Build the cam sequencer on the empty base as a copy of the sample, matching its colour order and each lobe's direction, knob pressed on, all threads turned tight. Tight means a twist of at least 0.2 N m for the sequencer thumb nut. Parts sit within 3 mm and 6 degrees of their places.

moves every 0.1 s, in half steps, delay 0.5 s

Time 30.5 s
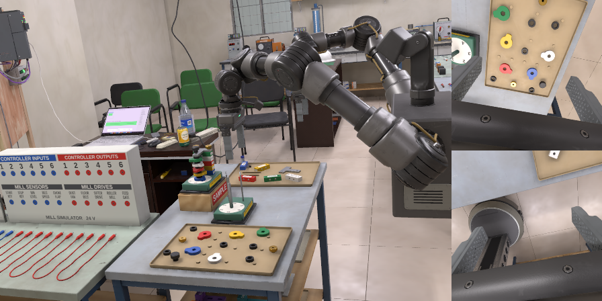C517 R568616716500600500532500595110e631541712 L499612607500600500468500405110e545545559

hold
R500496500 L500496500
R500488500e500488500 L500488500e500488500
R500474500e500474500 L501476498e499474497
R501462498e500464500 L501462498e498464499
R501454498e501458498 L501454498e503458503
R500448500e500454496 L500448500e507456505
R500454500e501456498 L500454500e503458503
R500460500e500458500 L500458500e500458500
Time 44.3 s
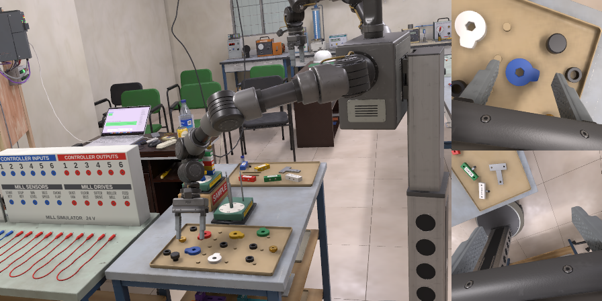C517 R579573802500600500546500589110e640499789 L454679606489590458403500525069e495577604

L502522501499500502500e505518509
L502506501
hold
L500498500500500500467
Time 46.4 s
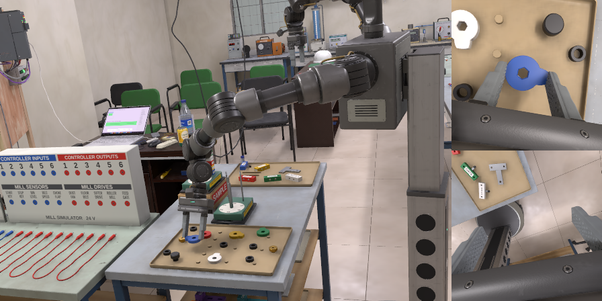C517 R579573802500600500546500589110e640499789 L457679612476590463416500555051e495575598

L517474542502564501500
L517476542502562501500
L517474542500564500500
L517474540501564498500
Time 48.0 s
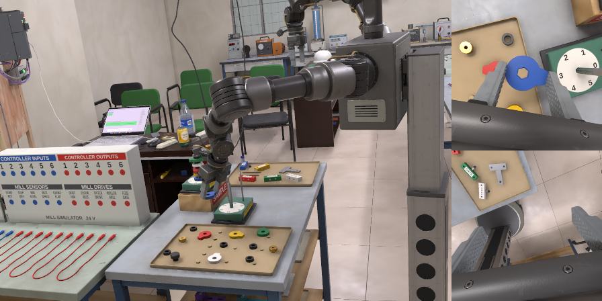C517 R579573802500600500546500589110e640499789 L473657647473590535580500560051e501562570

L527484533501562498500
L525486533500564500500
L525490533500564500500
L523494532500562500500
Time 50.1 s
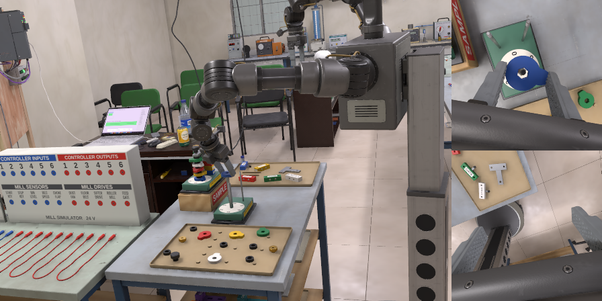C517 R579573802500600500546500589110e640499789 L490649670532590530567500426051e495554600

L501538498
L500548500499500502500
L500556500
L500562500
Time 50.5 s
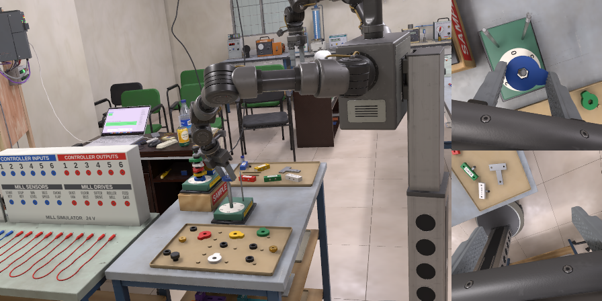C517 R579573802500600500546500589110e640499789 L490655670533590530567500426051e494558601

L500560500
L500556500
L500552500
L500538500
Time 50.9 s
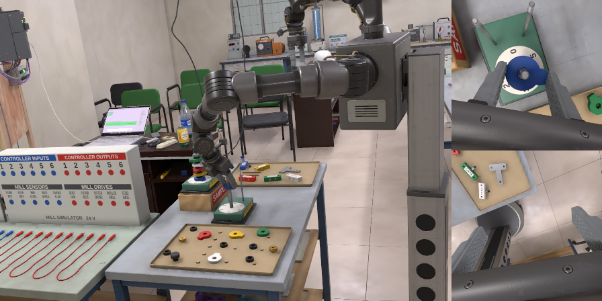C517 R579573802500600500546500589110e640499789 L490664670532590529567500426051e494565604

L500522500
hold
L501502498
hold
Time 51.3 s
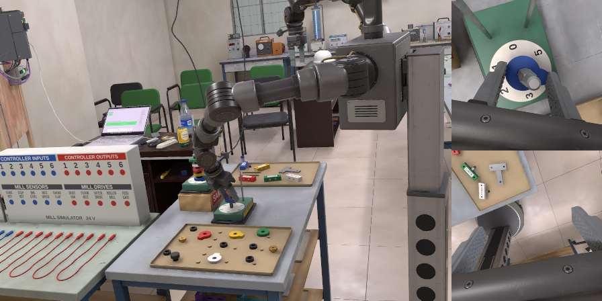C517 R579573802500600500546500589110e640499789 L490677670532590529567500426051e495574607

hold
L500500500500500500513
hold
hold
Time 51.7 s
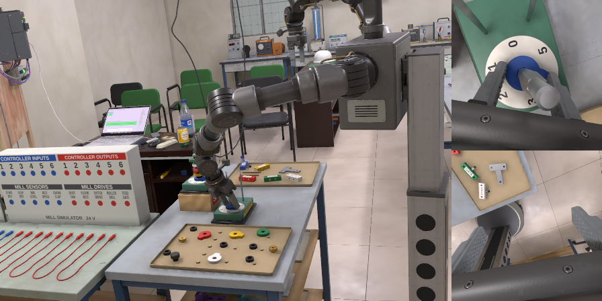C517 R579573802500600500546500589110e640499789 L490681670532590529567500426051e495576608

hold
L498496499
L493476497500498500500
L482458490500492500493
L458462475500482500500
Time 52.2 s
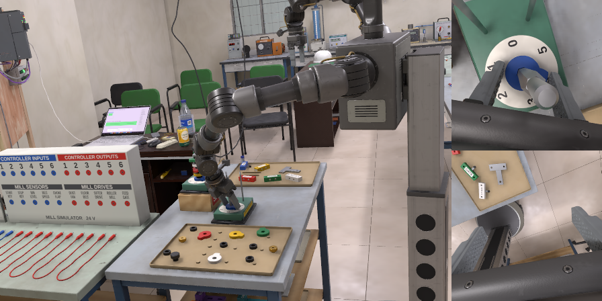C517 R579573802500600500546500589110e640499789 L490681669532590529567500426063e495576608

L432476460501472498487
L420486452501468498500
L417490451500468500494
L418496453500466500500
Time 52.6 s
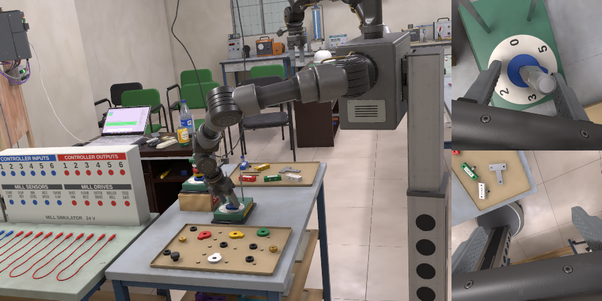C517 R579573802500600500546500589110e640499789 L488677669531590530569500428064e495573606

L420504454500466500496
L431518459500472500500
L439528465499476502500
L460530476499484502500
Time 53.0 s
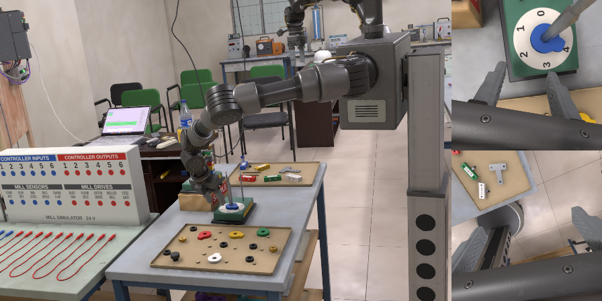C517 R579573802500600500546500589110e640499789 L472673659524590537583500445045e495572598

L477524488500490500500
L489516495
L498506499499498502500
hold
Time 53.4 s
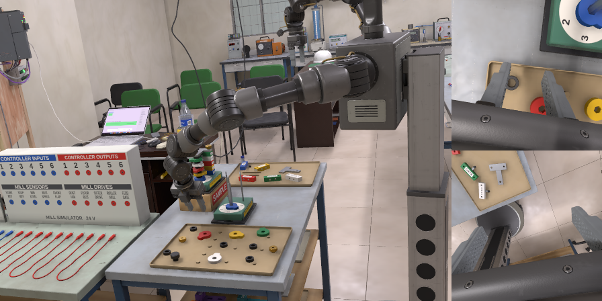C517 R579573802500600500546500589110e640499789 L456676651516590541593500464041e495578598

hold
hold
hold
L500524500
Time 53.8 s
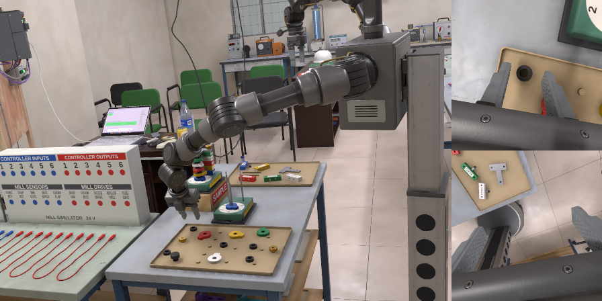C517 R579573802500600500546500589110e640499789 L453679649514590542595500469041e496581599

L501548498
L501552498
L500538500
L500522500
hold
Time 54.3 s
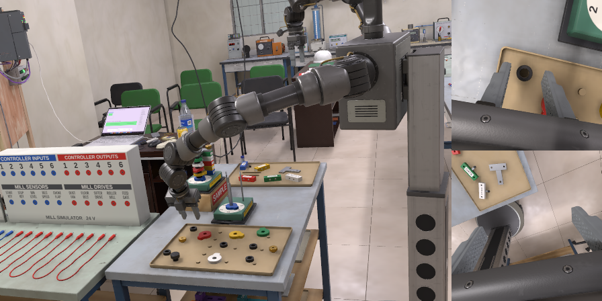C517 R579573802500600500546500589110e640499789 L453679649514590541595500469041e496581599

hold
L501498498500500500468
hold
L500500500
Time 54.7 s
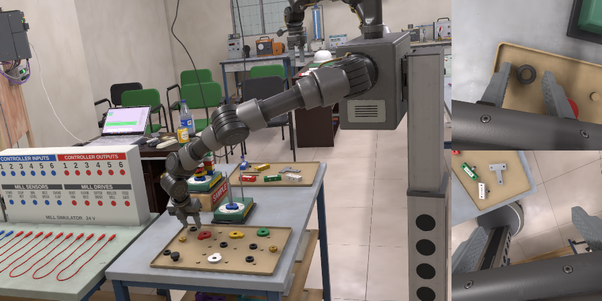C517 R579573802500600500546500589110e640499789 L453689649514590541595500469041e498590604

hold
hold
hold
hold
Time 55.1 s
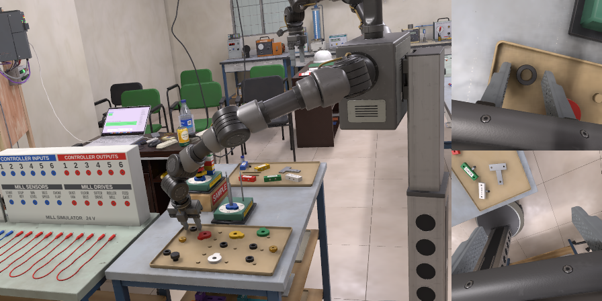C517 R579573802500600500546500589110e640499789 L453690649514590541595500469037e498590604

hold
L506468502
L516438509
L534422521
L555418535
L563416540
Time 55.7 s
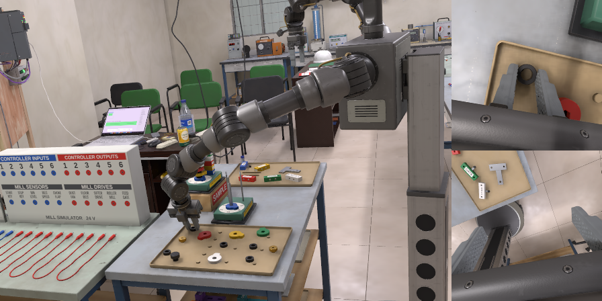C517 R579573802500600500546500589110e640499789 L453690649514590541595500469024e498590604

L564420539
L563420540
L563422540
L563430540
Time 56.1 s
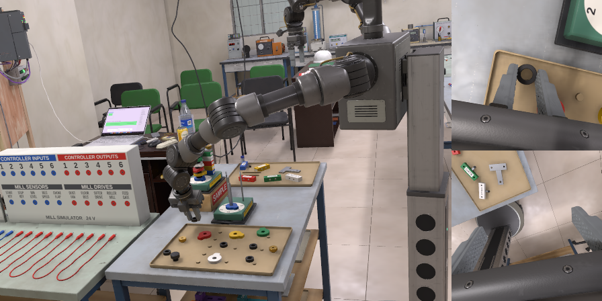C517 R579573802500600500546500589110e640499789 L458677652513590541595500469024e496576593

L561438540
L555460535
L548480530e499486508
L532496521e498492510
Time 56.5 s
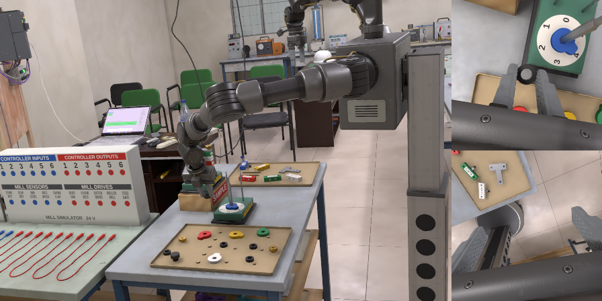C517 R579573802500600500546500589110e640499789 L472659661513590541595501469024e496565586

L517504512
L508504506
L504502502
hold
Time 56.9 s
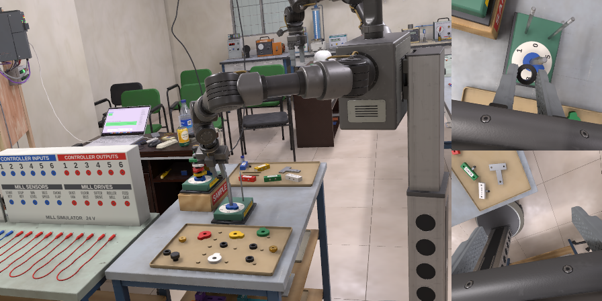C517 R579573802500600500546500589110e640499789 L485649668513590541595500469024e496560586

hold
L502502501500498500500
L503506499
L503516499
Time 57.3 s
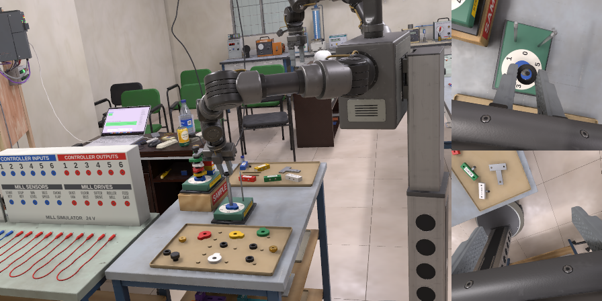C517 R579573802500600500546500589110e640499789 L488649671514590541595500469024e496560587

L500526500
L500530500
L500530500
L500528500
L501532498
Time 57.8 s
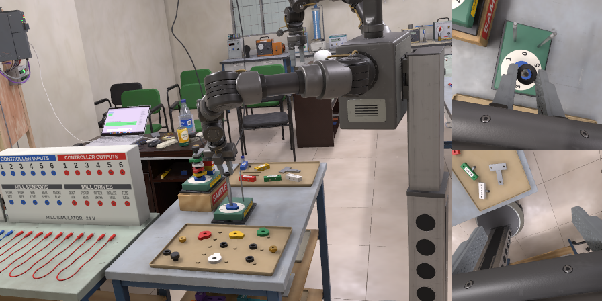C517 R579573802500600500546500589110e640499789 L489650671513590542595500470024e496561587

L500542500
L500552500
L500556500
L500556500
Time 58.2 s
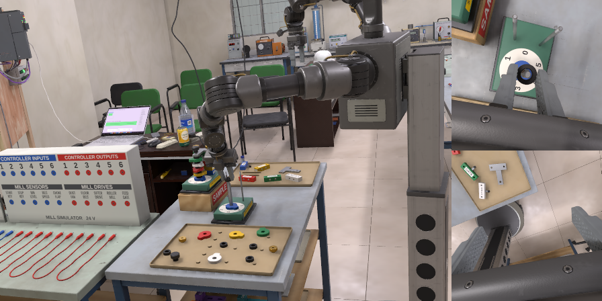C517 R579573802500600500546500589110e640499789 L489656671513590542595500469024e495565589

L501554498
L501550498
L500536500
L500522500
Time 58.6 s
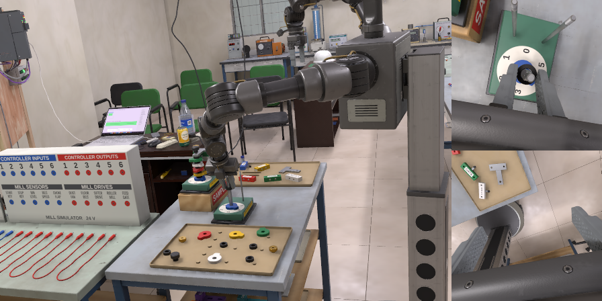C517 R579573802500600500546500589110e640499789 L489666671514590541595500469024e495572591

hold
hold
hold
L500500500500500500512
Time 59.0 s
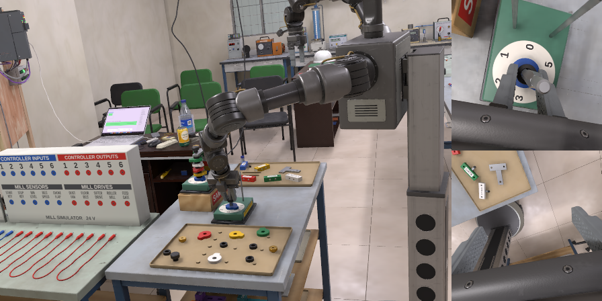C517 R579573802500600500546500589110e640499789 L489677670514590541595500469024e496579593

hold
hold
L500500500
L501496498
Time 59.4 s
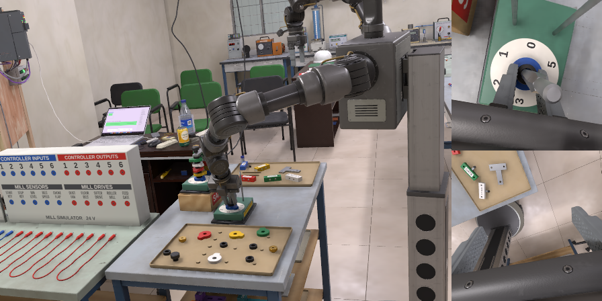C517 R579573802500600500546500589110e640499789 L489679671513590542595500470024e496579593

L501478492
L501462478500504500509
L505476448500508500500
L506498420500512500516
L507512407500514500500e514486438
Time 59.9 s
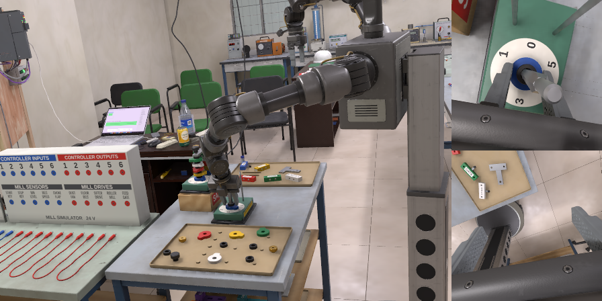C517 R579573802500600500546500589110e640499789 L489679671513590542595500469036e496579593

L506514405500516500508e515488441
L506514405501516498500
L509514408499514497506
L507512418500512500500
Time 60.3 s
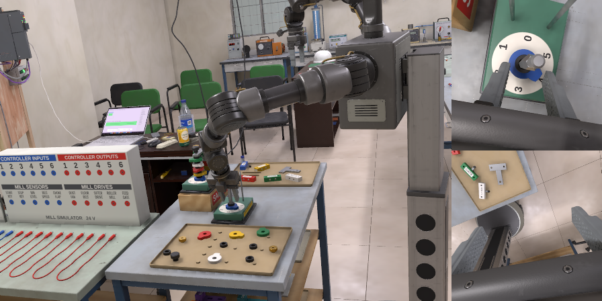C517 R579573802500600500546500589110e640499789 L490674662515590541594500466051e497575584

L506512426500512500500
L505508443500508500500
L503506464498506499500
L501504483
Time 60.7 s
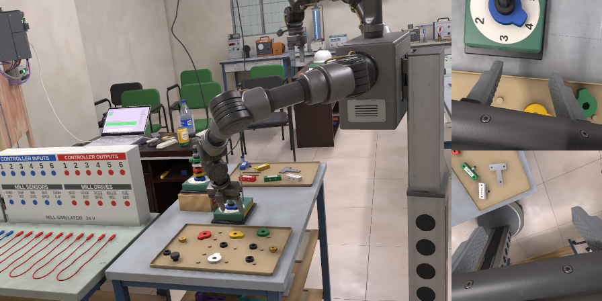C517 R579573802500600500546500589110e640499789 L490677644519590540590500456060e500573574

L500500496500500500503
L500500500500500500500
hold
L500500500
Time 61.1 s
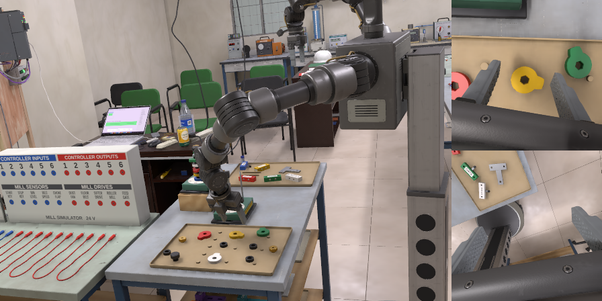C517 R579573802500600500546500589110e640499789 L492679628522590538586500449066e504573564

hold
hold
L502524501
L502548501
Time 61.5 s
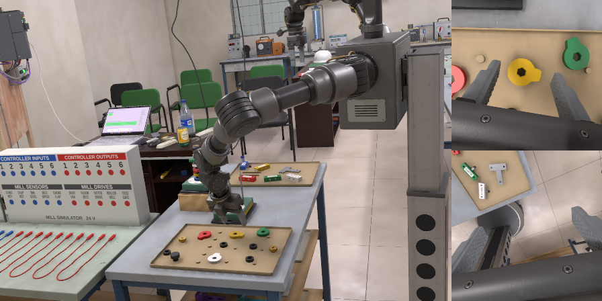C517 R579573802500600500546500589110e640499789 L492679627523590537585500448069e504573564

L503550499
L500540500
L500522500
hold
hold
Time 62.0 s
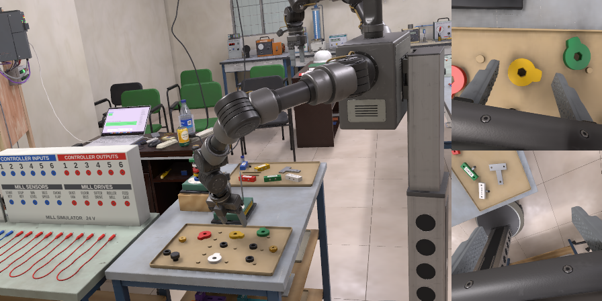C517 R579573802500600500546500589110e640499789 L492683627523590537585499448069e503576566

L500498500502500501467
hold
hold
hold
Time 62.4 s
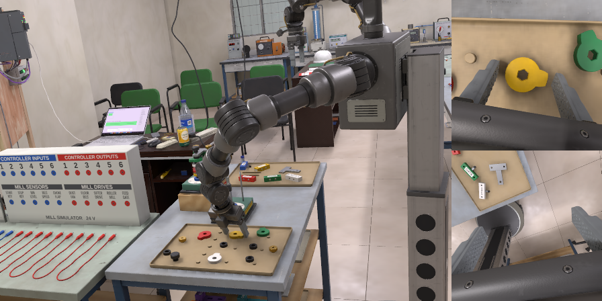C517 R579573802500600500546500589110e640499789 L492690627523590537585500448069e503580568

hold
hold
L499468506500496500500
L498436519500490500500
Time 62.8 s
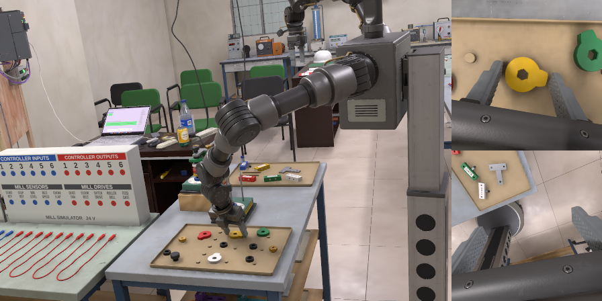C517 R579573802500600500546500589110e640499789 L492690627523590538585500448052e503580567

L498420545500478500500
L498420569500468500500e496462498
L498422580498464499500
L495422583500462500500
L494422580500462500500
